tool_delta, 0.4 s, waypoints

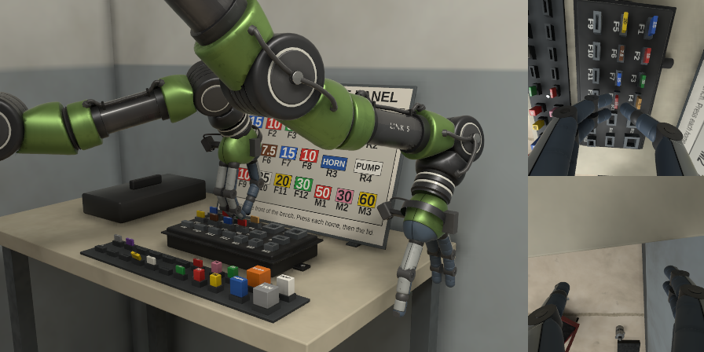R 239 371 844, 0 100 0, 66 0 75, 126, tips 0 -75 146, 12 74 147, -12 74 147. L -46 291 1039, 0 100 1, 63 0 77, 11, tips 0 14 145, 12 -13 146, -12 -13 147. Base. Camera 376, 0 22 98, 100 1 0

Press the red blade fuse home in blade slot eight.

R500500500500500500500 L501499506500500500489t500494500i500508500m500509500 B500500500
